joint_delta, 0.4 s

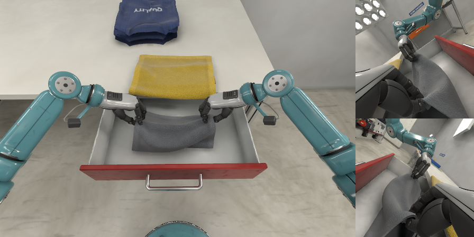R joints 44 32 -33 96 82 -72 -44, 497 -103 769, -5 25 -97, 22 95 23, 3, tips 15 38 123, 21 56 125, 4 57 125. L joints 40 34 -29 98 83 -73 -46, 491 131 770, -5 -25 -97, -24 94 -24, 2, tips 15 -35 126, 21 -52 126, 5 -52 126. Torso joints 199. Base. Head 0 56. Camera 187 0 1239, 56 0 -83, 0 -100 0

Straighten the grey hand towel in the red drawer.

R515497500493493499494497t502512496i499490496m500496499 L513498500498491502496498t502477492i499512495m500507497 B500500500 E500499
